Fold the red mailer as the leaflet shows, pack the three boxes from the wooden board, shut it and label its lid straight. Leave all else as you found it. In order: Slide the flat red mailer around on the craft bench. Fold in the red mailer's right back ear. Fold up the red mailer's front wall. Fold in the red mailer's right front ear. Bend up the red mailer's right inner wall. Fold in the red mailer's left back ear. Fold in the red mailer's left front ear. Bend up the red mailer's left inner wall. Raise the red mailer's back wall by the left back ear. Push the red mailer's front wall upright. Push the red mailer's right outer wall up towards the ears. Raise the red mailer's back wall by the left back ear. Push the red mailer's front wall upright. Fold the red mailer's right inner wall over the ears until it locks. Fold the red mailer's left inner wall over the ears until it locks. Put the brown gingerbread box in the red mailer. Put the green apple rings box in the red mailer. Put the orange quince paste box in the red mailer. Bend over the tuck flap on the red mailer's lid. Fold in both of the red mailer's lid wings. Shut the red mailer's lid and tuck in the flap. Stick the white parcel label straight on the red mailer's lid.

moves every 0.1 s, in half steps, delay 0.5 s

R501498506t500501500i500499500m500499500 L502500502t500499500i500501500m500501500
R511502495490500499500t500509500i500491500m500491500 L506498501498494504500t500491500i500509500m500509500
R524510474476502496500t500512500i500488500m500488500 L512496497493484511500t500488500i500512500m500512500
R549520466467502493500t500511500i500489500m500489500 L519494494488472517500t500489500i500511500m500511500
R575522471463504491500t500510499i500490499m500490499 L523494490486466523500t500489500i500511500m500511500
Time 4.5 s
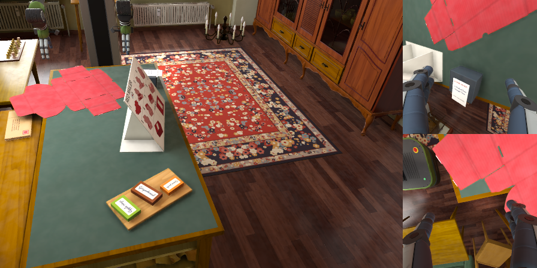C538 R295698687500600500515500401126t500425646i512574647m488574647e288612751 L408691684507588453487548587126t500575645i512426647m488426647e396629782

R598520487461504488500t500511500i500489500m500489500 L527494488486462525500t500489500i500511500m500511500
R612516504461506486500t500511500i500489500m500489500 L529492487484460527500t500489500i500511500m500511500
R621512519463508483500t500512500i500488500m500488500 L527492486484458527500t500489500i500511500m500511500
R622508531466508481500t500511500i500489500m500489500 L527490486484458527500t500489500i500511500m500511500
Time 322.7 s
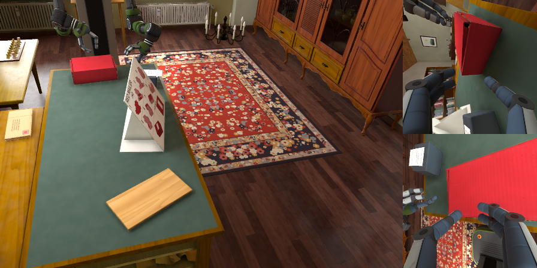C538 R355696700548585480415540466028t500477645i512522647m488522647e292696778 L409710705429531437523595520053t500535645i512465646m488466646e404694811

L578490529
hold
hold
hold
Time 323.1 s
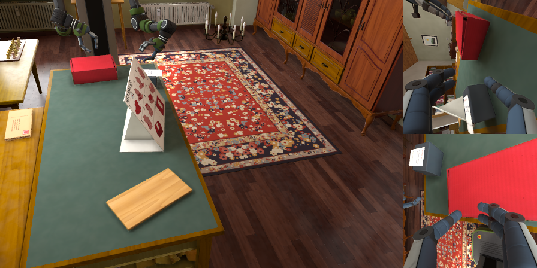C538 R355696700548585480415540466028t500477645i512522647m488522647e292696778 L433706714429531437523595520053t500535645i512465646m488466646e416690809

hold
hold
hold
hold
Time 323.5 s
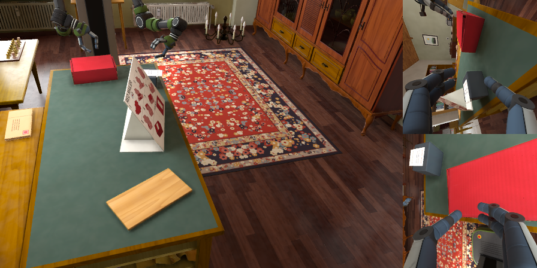C538 R355696700548585480415540466028t500477645i512522647m488522647e292696778 L444704718429531437523595520053t500535645i512465646m488466646e421688809

L502502502
L502500504
hold
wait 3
R502504502
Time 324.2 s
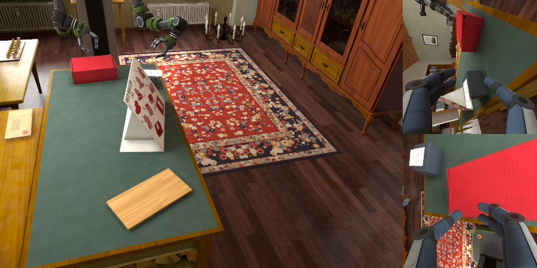C538 R355696700548585480415540466028t500477645i512522647m488522647e292696778 L445704718429531437523595520053t500535645i512465646m488466646e422688809

R504508500500502500500
R504512498
R506514497
R506516497
R506516497500502502500
R504516496
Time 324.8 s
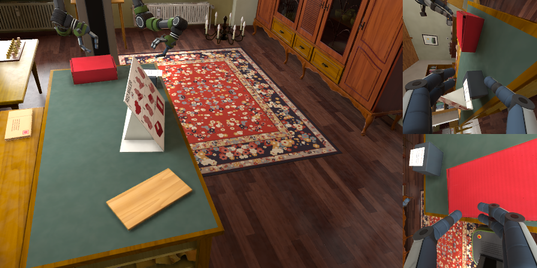C538 R355696700548585480415540466028t500477645i512522647m488522647e292696778 L445703719429531437523595520053t500535645i512465646m488466646e422688809

R504516496
R504516498500502500500
R504516498
R504516498
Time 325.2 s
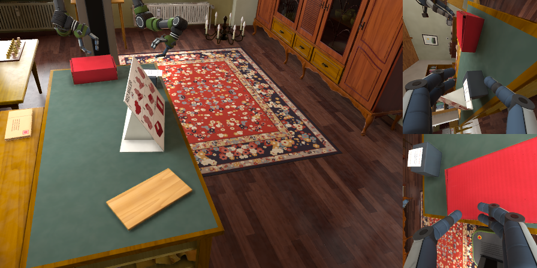C538 R355698699548585480415540467028t500477645i512522647m488522647e292696779 L445703719429531437523595520053t500535645i512465646m488466646e422688809

R504516500
R504518500
R504518500
R504518500
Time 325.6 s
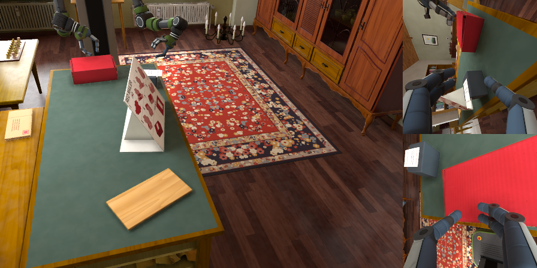C538 R356701698547586479414540468028t500477645i512522647m488522647e292696779 L445703719429531437523595520053t500535645i512465646m488466646e422688809

R502518502
R502518502m500501500
R502518502
R502518502
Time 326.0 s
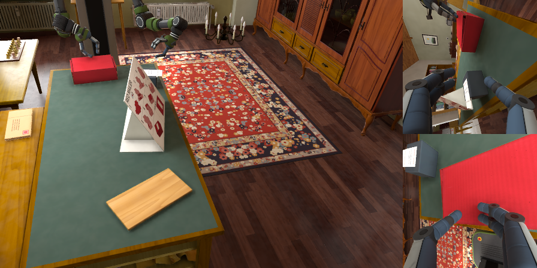C538 R356703698547586479414540468028t500477645i512522647m488522647e292696780 L445703719429531437523595520053t500535645i512465646m488466646e422688809

R502518502m500502501
R502518502
R502516502
R502518502m500503501
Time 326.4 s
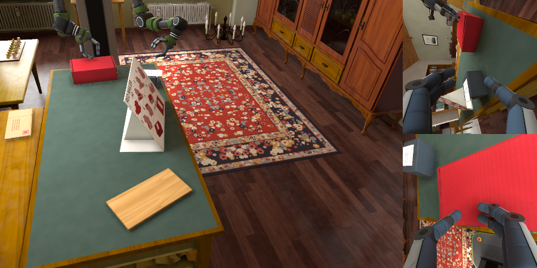C538 R356706698547586479414540468028t500477645i512522647m488521646e291697780 L445703719429531437523595520053t500535645i512465646m488466646e422688809

R504516502m500505502
R504514502m500508503
Rm500510503
Rm500512504
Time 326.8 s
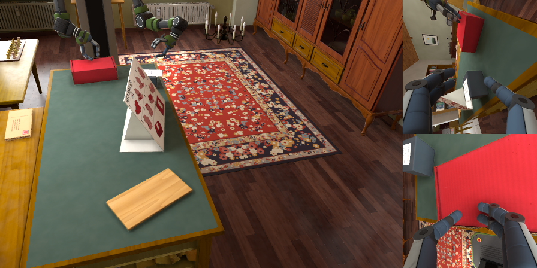C538 R356707697547586479414540468027t500477645i512522647m488519646e291697781 L445703719429531437523595520053t500535645i512465646m488466646e422688809

Rm500513504
Rm500515505
R504508502m500516505
R504490502m500517505
R502470502m500518505
R496450500m500519505
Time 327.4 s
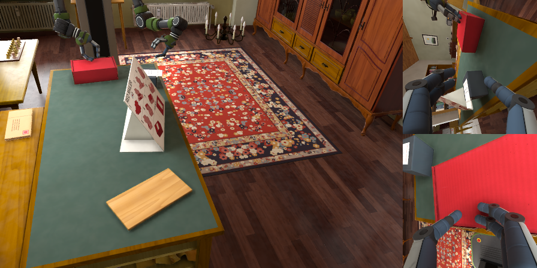C538 R356708697547586479414539468025t500477645i512522647m488516644e291697781 L445703719429531437523595520053t500535645i512465646m488466646e422688809

R482440494
R455440486m500497499
R424450475m500490497
R399458465m500489497
R383466457500502500500m500493498
R375468456
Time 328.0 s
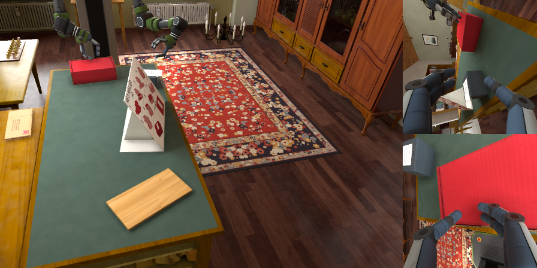C538 R356704697547586479414539468034t500477645i512522647m488533649e292696779 L445703719429531437523595520053t500535645i512465646m488466646e422688809

R375470456m500498500
R385472461
R401476467
R434484478
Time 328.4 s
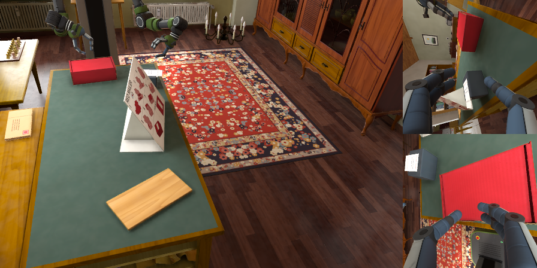C538 R344695693547586479414540468030t500477645i512522647m488525647e289695774 L445703719429531437523595520053t500535645i512465646m488466646e422688809

R465490489
hold
hold
hold
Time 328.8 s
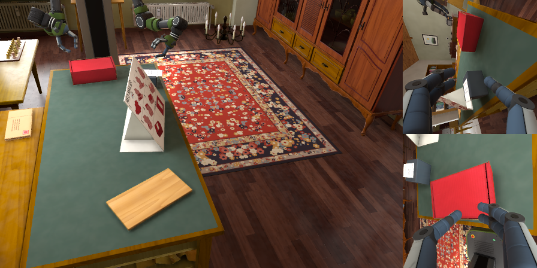C538 R327691687548585479414540469028t500477645i512522647m488522647e285693769 L445703719429531437523595520053t500535645i512465646m488466646e422688809

hold
B501502500
R502502502 B504508500
B507516499
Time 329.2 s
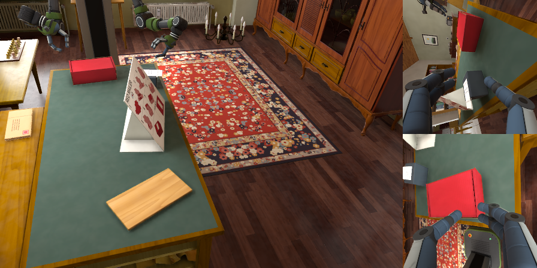C538 R318689684547585479414540469028t500477645i512522647m488522647e282692766 L445703719429531437523595520053t500535645i512465646m488466646e422688809

B512526499
B516535498
B519543498
B522549498
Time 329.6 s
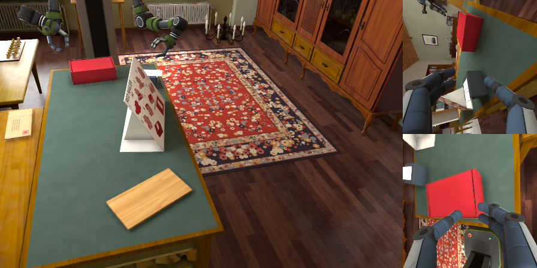C538 R318689684547585479414540469028t500477645i512522647m488522647e282692766 L445703719429531437523595520053t500535645i512465646m488466646e422688809

B525554498
B527559497
B528562497
B529565497
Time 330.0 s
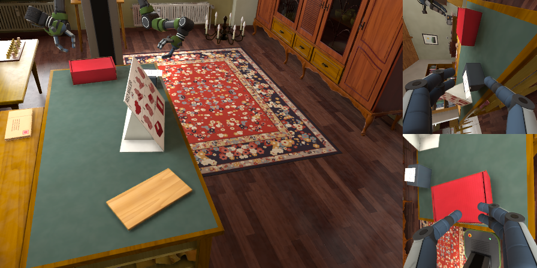C538 R330689682547585478414540469028t500477645i512522647m488522647e293692765 L457703717429531437523595520053t500535645i512465646m488466646e432688807

B530566497
B530567497
B530565497
B529562497
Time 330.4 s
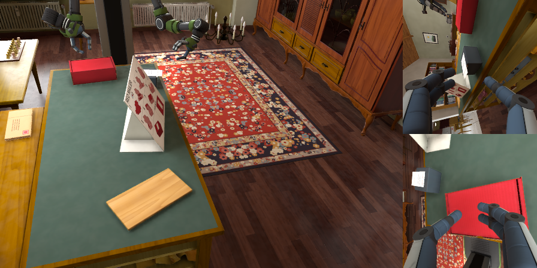C538 R358689679547585478413540470028t500477645i512522647m488522647e323692762 L485703713428531438523595520053t500535645i512465646m488466646e463688803

B526560498
B524559498
B521549498
B518538498
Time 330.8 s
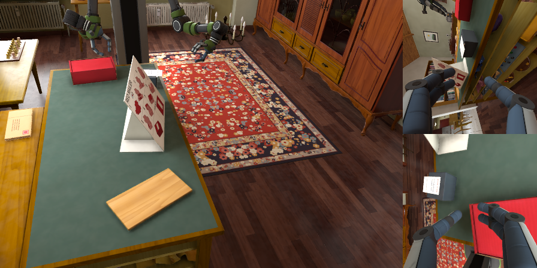C538 R383689676547586478413540470028t500477645i512522647m488522647e345692759 L510703709428531438523595520053t500535645i512465646m488466646e485688800

B514530498
B511522498
B507514499
hold
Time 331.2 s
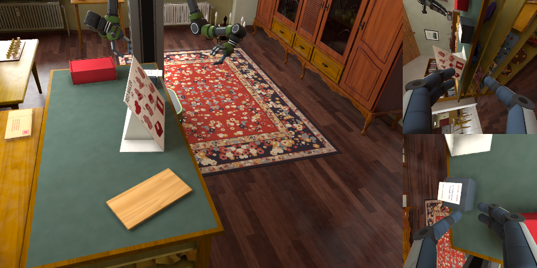C538 R410689673546586477413539471028t500477645i512522647m488522647e370692756 L537704705427530439523595520053t500535645i512465646m488466646e510689796

hold
hold
hold
hold
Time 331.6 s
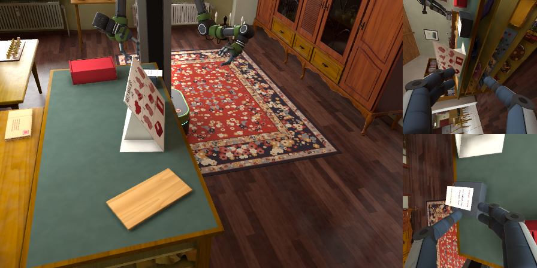C538 R420689671546586477413540471028t500477645i512522647m488522647e384692754 L548704702427531439524595520053t500535645i512465646m488466646e525689793

hold
hold
hold
L498500502
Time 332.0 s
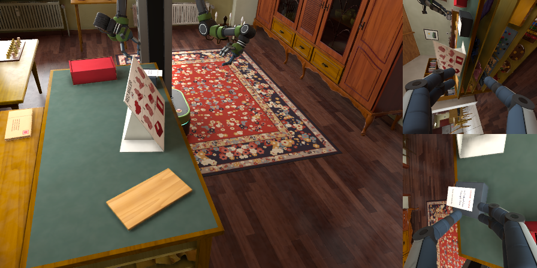C538 R420689671546586477413540471028t500477645i512522647m488522647e386692754 L548703702427531439524595520053t500535645i512465646m488466646e526689793

hold
hold
hold
L469504489500508500500
